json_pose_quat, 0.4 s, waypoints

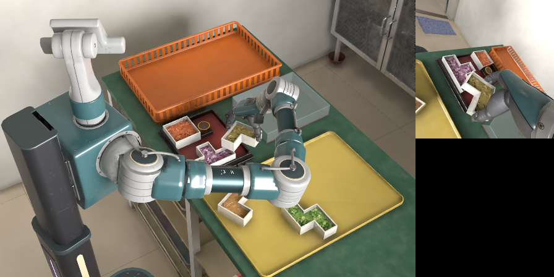R 518 -43 103, 1 1 -100, -29 96 0, 85, tips 16 -2 126, 23 99 126, 6 98 126, -10 43 56, -22 42 51. Base. Camera -368 -899 1338, 46 53 -72, 74 -67 -2
{"arm": {"position": [0.518, -0.043, 0.103], "rotation": [0.003, -0.145, 0.989, 0.003], "gripper": 0.085, "thumb": [0.016, -0.002, 0.126], "index": [0.023, 0.099, 0.126], "middle": [0.006, 0.098, 0.126], "ring": [-0.010, 0.043, 0.056], "little": [-0.022, 0.042, 0.051]}, "base": [0.000, 0.000, 0.000]}

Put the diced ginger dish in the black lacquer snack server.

{"arm": {"position": [0.475, 0.005, 0.102], "rotation": [0.001, -0.356, 0.935, 0.003], "gripper": 0.070, "thumb": [0.017, 0.035, 0.125], "index": [0.023, 0.080, 0.128], "middle": [0.006, 0.079, 0.125], "ring": [-0.010, 0.042, 0.056], "little": [-0.021, 0.041, 0.052]}}
